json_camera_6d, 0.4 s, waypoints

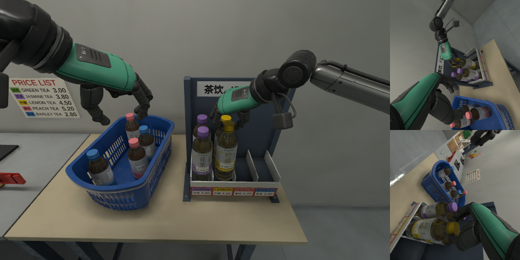R 97 -11 488, 9 52 85, -97 -14 19, 25, tips 14 28 124, 25 67 125, 7 68 125, -10 43 56, -22 42 51. L -137 -27 327, -17 55 82, -89 26 -36, 45, tips 15 -17 124, 23 -77 125, 6 -77 125, -10 -40 66, -22 -39 59. Base. Head 0 28. Camera 592, 0 -82 -58
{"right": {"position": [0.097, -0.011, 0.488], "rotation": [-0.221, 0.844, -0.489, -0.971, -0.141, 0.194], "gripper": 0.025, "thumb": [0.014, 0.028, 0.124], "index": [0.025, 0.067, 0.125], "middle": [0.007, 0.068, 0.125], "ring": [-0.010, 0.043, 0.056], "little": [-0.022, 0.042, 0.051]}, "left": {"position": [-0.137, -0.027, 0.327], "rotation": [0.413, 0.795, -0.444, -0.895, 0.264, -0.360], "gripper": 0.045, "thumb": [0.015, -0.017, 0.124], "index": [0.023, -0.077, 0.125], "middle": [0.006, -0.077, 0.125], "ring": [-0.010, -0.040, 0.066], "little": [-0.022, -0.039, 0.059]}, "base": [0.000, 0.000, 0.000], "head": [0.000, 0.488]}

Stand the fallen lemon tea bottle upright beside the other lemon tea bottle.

{"right": {"position": [0.097, 0.007, 0.499], "rotation": [-0.221, 0.844, -0.488, -0.971, -0.141, 0.195], "gripper": 0.009, "thumb": [0.017, 0.055, 0.114], "index": [0.022, 0.053, 0.121], "middle": [0.006, 0.054, 0.119], "ring": [-0.011, 0.042, 0.056], "little": [-0.021, 0.041, 0.051]}, "left": {"position": [-0.138, -0.027, 0.326], "rotation": [0.412, 0.796, -0.443, -0.894, 0.259, -0.365], "gripper": 0.045, "thumb": [0.015, -0.016, 0.124], "index": [0.023, -0.077, 0.125], "middle": [0.006, -0.077, 0.125], "ring": [-0.010, -0.040, 0.066], "little": [-0.021, -0.040, 0.059]}, "base": [0.000, 0.000, 0.000], "head": [0.000, 0.488]}
